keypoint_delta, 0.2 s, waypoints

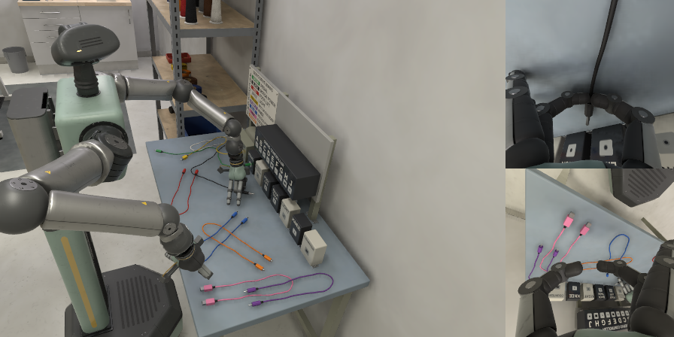R -101 863 666, 16 92 35, -81 -8 58, 18, tips 0 -19 129, 23 100 131, 0 17 130, -23 100 131. L 26 1017 1209, 19 97 -16, 35 8 93, 0, tips 0 11 128, 23 -93 137, 0 -7 130, -23 -91 138. Base. Camera 1020, 4 59 81, 100 -8 0

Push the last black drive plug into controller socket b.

R500500501504500496497500502t500500500i500503497m500500500r500503497 L500500500499501497502501505t500491495i500504503m500514491r500506504 B500500500
